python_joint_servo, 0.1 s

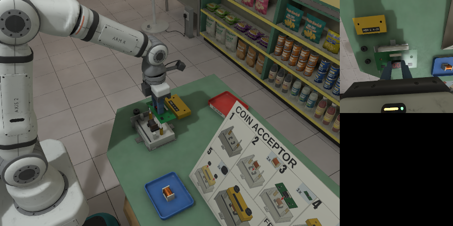R joints -4 12 116 0 51 5, 496 30 134, 1 0 -100, -2 -100 0, 25. Torso joints 422. Base. Camera 195 -640 807, 33 64 -69, 87 -49 -4
arm.servo_j([-0.069, 0.213, 2.024, 0.000, 0.897, 0.089])
arm.gripper.move(0.025)
torso.move(0.422)
base.move(0.000, 0.000, 0.000)

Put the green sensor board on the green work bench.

arm.servo_j([-0.017, 0.311, 1.876, -0.001, 0.946, 0.038])
arm.gripper.move(0.018)
